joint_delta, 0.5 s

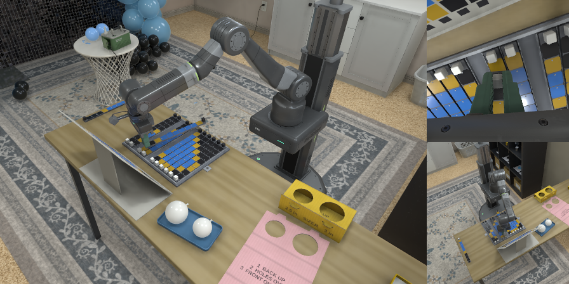R joints 15 58 49 0 78 0, 673 -234 64, -8 2 -100, -25 -97 0, 11. Torso joints 337. Base. Camera 1175 572 841, -57 -52 -64, -69 72 2

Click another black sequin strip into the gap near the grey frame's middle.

R469513482490506388489 B500500500
